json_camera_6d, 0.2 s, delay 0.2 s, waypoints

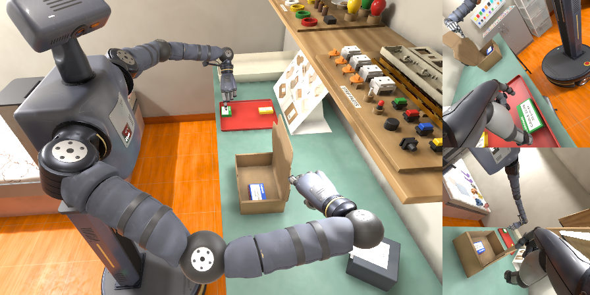R 213 121 734, 5 20 98, -55 -81 19, 32, tips 15 14 125, 15 80 126, 6 44 74, -10 40 66, -22 39 59. L 21 -227 1343, 5 73 68, -3 -68 74, 61, tips 15 5 125, 15 -98 125, 6 -44 74, -10 -40 66, -21 -39 59. Base. Camera 1664, -4 -73 -68
{"right": {"position": [0.213, 0.121, 0.734], "rotation": [-0.835, 0.545, -0.073, -0.548, -0.814, 0.193], "gripper": 0.032, "thumb": [0.015, 0.014, 0.125], "index": [0.015, 0.080, 0.126], "middle": [0.006, 0.044, 0.074], "ring": [-0.010, 0.040, 0.066], "little": [-0.022, 0.039, 0.059]}, "left": {"position": [0.021, -0.227, 1.343], "rotation": [-0.998, 0.060, 0.009, -0.034, -0.676, 0.736], "gripper": 0.061, "thumb": [0.015, 0.005, 0.125], "index": [0.015, -0.098, 0.125], "middle": [0.006, -0.044, 0.074], "ring": [-0.010, -0.040, 0.066], "little": [-0.021, -0.039, 0.059]}, "base": [0.000, 0.000, 0.000]}

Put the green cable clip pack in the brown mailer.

{"right": {"position": [0.214, 0.120, 0.734], "rotation": [-0.835, 0.546, -0.073, -0.548, -0.814, 0.193], "gripper": 0.032, "thumb": [0.015, 0.015, 0.125], "index": [0.015, 0.080, 0.126], "middle": [0.006, 0.044, 0.073], "ring": [-0.010, 0.041, 0.066], "little": [-0.021, 0.039, 0.058]}, "left": {"position": [0.021, -0.220, 1.350], "rotation": [-0.998, 0.061, 0.008, -0.035, -0.678, 0.734], "gripper": 0.061, "thumb": [0.015, 0.005, 0.125], "index": [0.015, -0.099, 0.126], "middle": [0.006, -0.044, 0.073], "ring": [-0.010, -0.041, 0.064], "little": [-0.021, -0.040, 0.059]}, "base": [0.000, 0.000, 0.000]}
